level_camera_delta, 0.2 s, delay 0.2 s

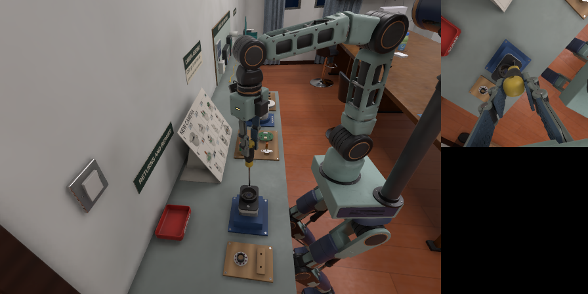R 60 433 555, 1 100 0, 72 -1 70, 31. Base. Camera 731, -4 61 79, 100 7 0

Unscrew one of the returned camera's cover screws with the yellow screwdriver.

R500492500500489500469 B500500500
